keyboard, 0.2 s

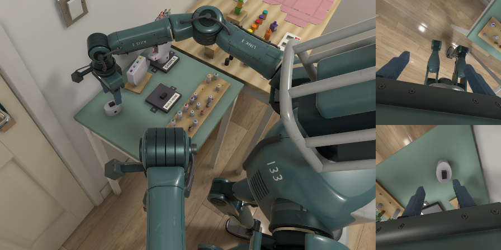R -210 772 605, 1 100 0, -68 0 73, 56. L -11 567 189, 0 100 0, 25 0 97, 110. Base. Camera 877, 5 84 54, 100 -5 0

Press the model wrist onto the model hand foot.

R> a9 f19 w7 e5
